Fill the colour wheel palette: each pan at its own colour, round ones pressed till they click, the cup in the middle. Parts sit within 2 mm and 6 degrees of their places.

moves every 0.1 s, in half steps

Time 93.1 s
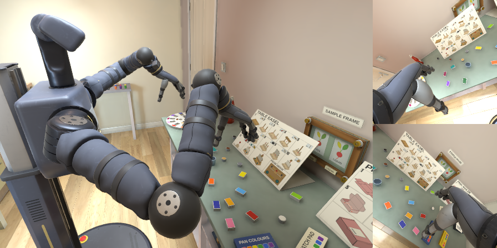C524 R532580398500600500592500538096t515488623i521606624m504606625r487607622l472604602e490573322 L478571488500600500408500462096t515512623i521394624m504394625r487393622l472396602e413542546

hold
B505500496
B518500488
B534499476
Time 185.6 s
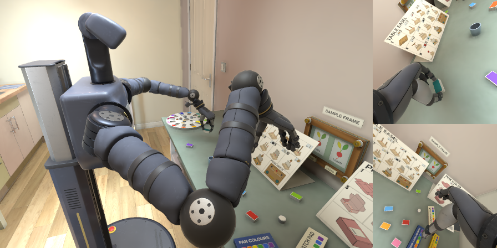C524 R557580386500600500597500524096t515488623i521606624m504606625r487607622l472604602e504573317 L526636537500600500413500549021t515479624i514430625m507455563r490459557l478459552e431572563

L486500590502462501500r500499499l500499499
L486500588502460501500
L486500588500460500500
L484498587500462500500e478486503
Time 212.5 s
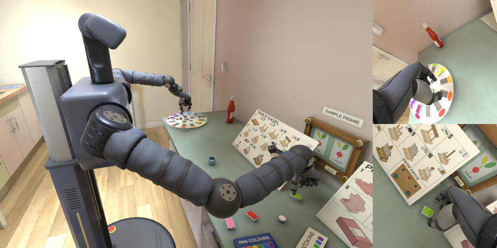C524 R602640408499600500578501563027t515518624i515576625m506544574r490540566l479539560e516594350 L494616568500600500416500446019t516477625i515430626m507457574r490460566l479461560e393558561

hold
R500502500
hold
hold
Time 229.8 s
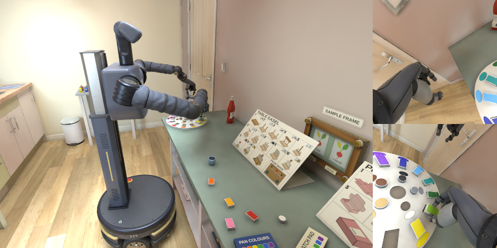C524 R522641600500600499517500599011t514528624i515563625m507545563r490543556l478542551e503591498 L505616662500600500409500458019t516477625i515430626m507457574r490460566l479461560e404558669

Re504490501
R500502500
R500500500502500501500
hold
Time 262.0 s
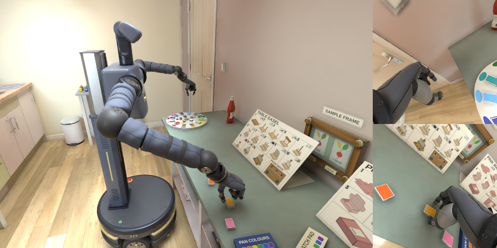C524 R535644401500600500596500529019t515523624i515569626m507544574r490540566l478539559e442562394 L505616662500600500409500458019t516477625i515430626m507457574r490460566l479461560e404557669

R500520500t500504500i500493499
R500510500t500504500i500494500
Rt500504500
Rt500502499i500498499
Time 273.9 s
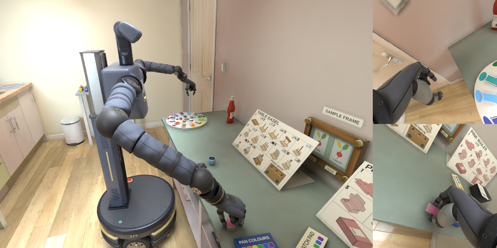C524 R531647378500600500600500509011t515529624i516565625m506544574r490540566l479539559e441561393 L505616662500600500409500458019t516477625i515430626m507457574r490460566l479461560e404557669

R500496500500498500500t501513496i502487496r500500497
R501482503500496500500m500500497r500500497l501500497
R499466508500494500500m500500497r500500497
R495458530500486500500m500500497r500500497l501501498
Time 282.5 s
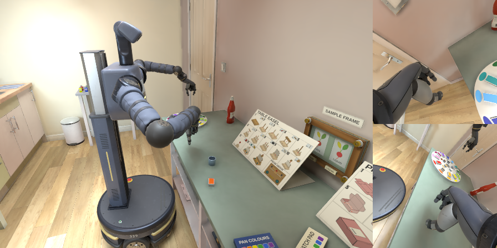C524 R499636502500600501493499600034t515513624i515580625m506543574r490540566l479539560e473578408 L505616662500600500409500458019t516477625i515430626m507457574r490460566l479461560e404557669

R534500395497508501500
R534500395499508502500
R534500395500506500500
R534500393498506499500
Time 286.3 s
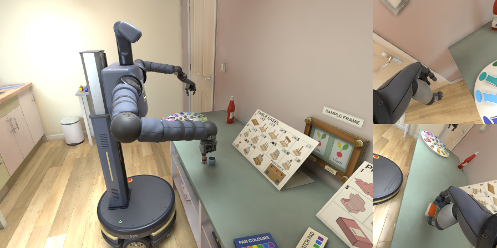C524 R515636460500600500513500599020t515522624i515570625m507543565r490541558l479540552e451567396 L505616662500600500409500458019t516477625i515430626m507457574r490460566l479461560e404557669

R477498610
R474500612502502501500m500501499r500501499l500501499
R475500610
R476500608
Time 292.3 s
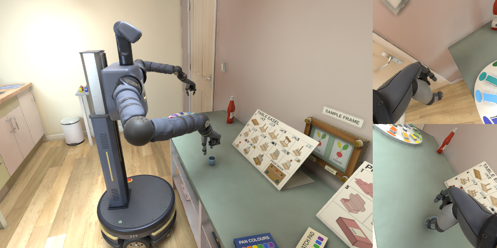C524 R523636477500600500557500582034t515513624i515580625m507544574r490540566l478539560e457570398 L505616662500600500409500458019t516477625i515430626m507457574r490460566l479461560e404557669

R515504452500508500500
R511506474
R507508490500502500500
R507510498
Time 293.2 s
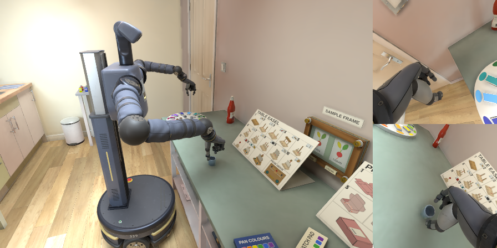C524 R527638468500600500561500579034t515513624i515580625m507544574r490540566l478539560e455570397 L505616662500600500409500458019t516477625i515430626m507457574r490460566l479461560e404557669

R497532501
R500528500t500505500i500495500
R503512499t500504500i500495500
Rt500503500
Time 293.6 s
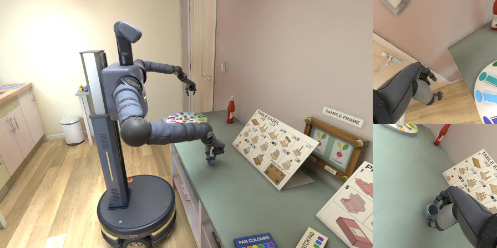C524 R527643468500600500561500579026t515518624i515574625m507544574r490540566l478539560e456571398 L505616662500600500409500458019t516477625i515430626m507457574r490460566l479461560e404557669

Rt500504500i500496500
Rt500504500i500496500
Rt499500500i499500500
Rt500504499i500495499l500500499
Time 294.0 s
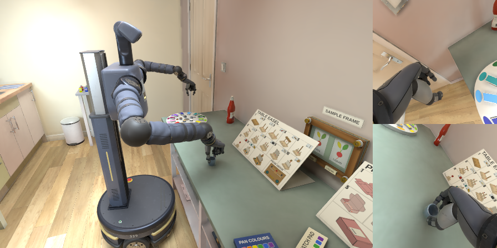C524 R526643468500600500561500579023t515520624i515572625m507544574r490540566l478539560e456571398 L505616662500600500409500458019t516477625i515430626m507457574r490460566l479461560e404557669

R499496502t500510498i501490498m500500497r500500497l501500497
R499484504t501514497i502486497
R497468510500498500500m500500497r500500497l501501497
R493458527500494500500t502514498i502486497m500500497r500500497l501501497
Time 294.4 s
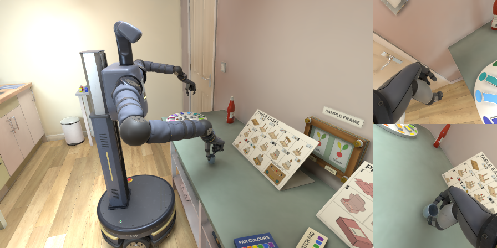C524 R526639469500600500560500580020t515522624i515570625m507544571r490540563l479540556e456570398 L505616662500600500409500458019t516477625i515430626m507457574r490460566l479461560e404557669

R488454549500490500500m500500497r500500497e519494506
R482462574500490500500m500500497r500500497l500500498
R478472594500490500500t501514497m500500497r500500497l500500498
R475484603500490500500
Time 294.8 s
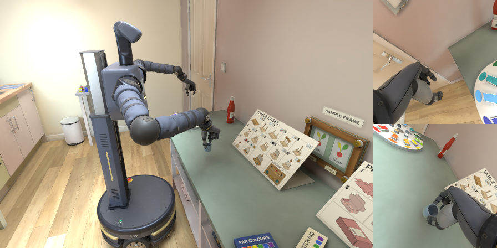C524 R522631486500600500554500584020t515522624i516570625m507544567r491540559l479540553e463572400 L505616662500600500409500458019t516477625i515430626m507457574r490460566l479461560e404557669

R478490602500490500500m500500497r500501498l500501498
R476496601500490500500
R476498601500488500500e569530554
R475500603500488500500m500501498r499501499l500501499e571526561
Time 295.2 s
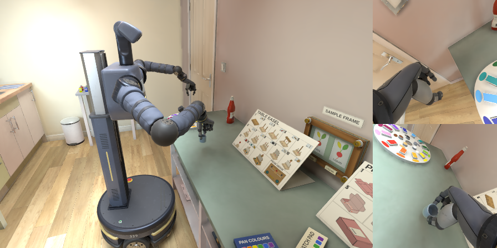C524 R517631508500600500547500588020t515522624i516570625m507544564r491541557l479541552e477578410 L505616662500600500409500458019t516477625i515430626m507457574r490460566l479461560e404557669

R476500601500490500500
R476500601500490500500
R476500601500490500500r500502499
R476498601502490501500
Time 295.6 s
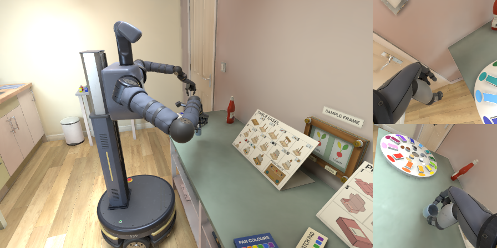C524 R512631530500600500540501592020t515522624i516570625m507545563r490542556l478542551e491585426 L505616662500600500409500458019t516477625i515430626m507457574r490460566l479461560e404557669

R476498601503490499500
R476498601501490498500e546516597
R474498601500490500500e541510600
R476500601500490500500e533510599
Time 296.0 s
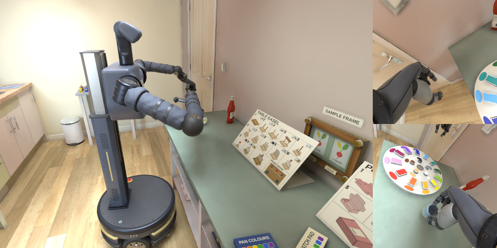C524 R507631552500600500533500594020t515522624i516570625m507545563r490543556l478542551e502588447 L505616662500600500409500458019t516477625i515430626m507457574r490460566l479461560e404557669

R476500601500490500500e526510601
R476498601503490499500e519508598
R476498601503490499500
R476500601500488500500
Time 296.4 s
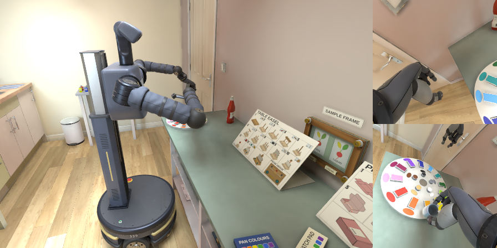C524 R502631575500600500525500597020t515522624i516570625m507545563r490543556l478542551e506590469 L505616662500600500409500458019t516477625i515430626m507457574r490460566l479461560e404557669

R474500601500488500500
R474502601503490499500
R474506599503490499500e493484594
R479514584500490500500e493474582
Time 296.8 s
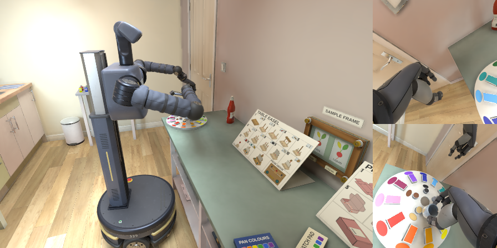C524 R497632596500600500517500599020t515522624i516570625m507545563r490543556l478542551e506589490 L505616662500600500409500458019t516477625i515430626m507457574r490460566l479461560e404558669

R485520567500492500500e488484563
R490522543502494501500e487500540
R495520523503496499500
hold
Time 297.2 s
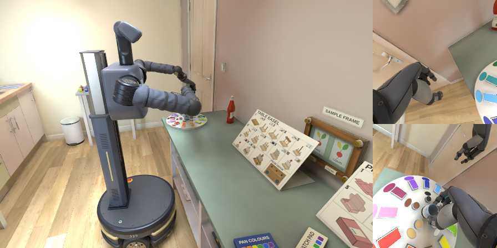C524 R495636605500600500513500599020t515522624i516570625m507545563r490543556l478542551e503588501 L505616662500600500409500458019t516477625i515430626m507457574r490460566l479461560e404557669

R499502502
hold
hold
R502504501
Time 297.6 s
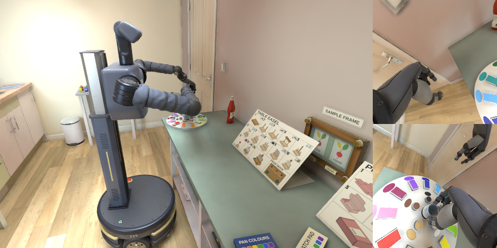C524 R495636605500600500513500599020t515522624i516570625m507545563r490543556l478542551e503588501 L505616662500600500409500458019t516477625i515430626m507457574r490460566l479461560e404557669

R502510501t502514497
R502514501
R500516500
hold
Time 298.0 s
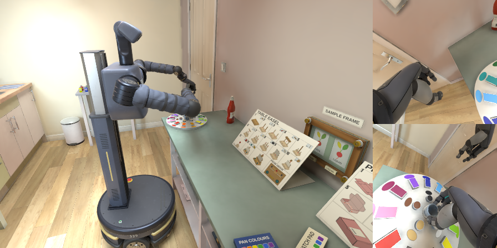C524 R496640605500600500513500599020t516522624i515570625m507545563r490543556l478542551e503589501 L505616662500600500409500458019t516477625i515430626m507457574r490460566l479461560e404557669

hold
R501502498
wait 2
Rt501511498i501490498
Rt500504499i500496499
Rt500499500i500501500
R500500500t500498500i500502500
R503486499t500497500i500503500
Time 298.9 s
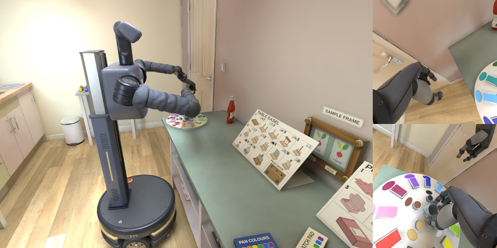C524 R496640605500600500513500599024t516520624i515572625m507545563r490543556l478542551e502590501 L505616662500600500409500458019t516477625i515430626m507457574r490460566l479461560e404557669

R505468497t500496500i500504500
R514452496i500504500m500499505r500498504l500498504
R526444492m500499506r500499504l500499503
R540438488m500500506r500500505l501498506e519454487
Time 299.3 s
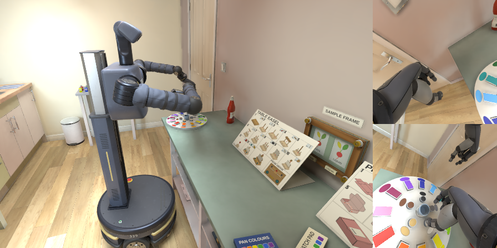C524 R500629603500600500513500599028t515517624i515577625m507544568r490542560l478540554e504585500 L505616662500600500409500458019t516477625i515430626m507457574r490460566l479461560e404557669

R551436485m500500506r500499504e524434485
R556434484m500500505r500499505l500500503e521436481
R554434482r500498503l500500502e517434480
R549434484m499500502r500500502l500500502e513436487
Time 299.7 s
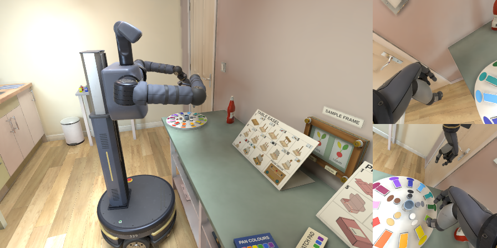C524 R511615600500600500513500599029t515517624i515577625m507544573r490540565l478539558e509572496 L505615662500600500409500458019t516477625i515430626m507457574r490460566l479461560e404557669

R542440486r500500501e507456490
R531454489r500500501e505464491
R521468492e504462495
R509484497e502474501
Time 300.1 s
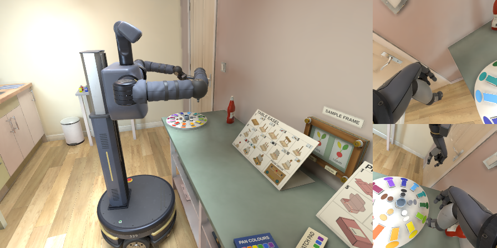C524 R517606598500600500513500599029t515517624i515577625m506544574r490540566l478539559e510562494 L505616662500600500409500458019t516477625i515430626m507457574r490460566l479461560e404557669

hold
hold
hold
hold
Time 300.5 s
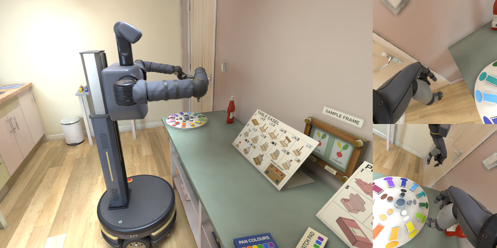C524 R517606598500600500513500599029t515517624i515577625m506544574r490540566l478539559e510561494 L505616662500600500409500458019t516477625i515430626m507457574r490460566l479461560e404558669

hold
hold
hold
hold
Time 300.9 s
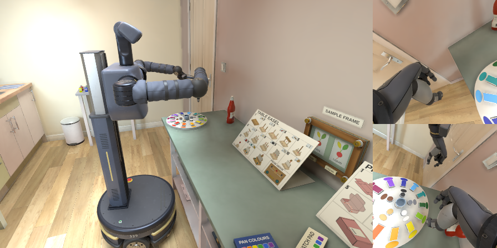C524 R517606598500600500513500599029t515517624i515577625m506544574r490540566l478539559e510561494 L505616662500600500409500458019t516477625i515430626m507457574r490460566l479461560e404558669

done
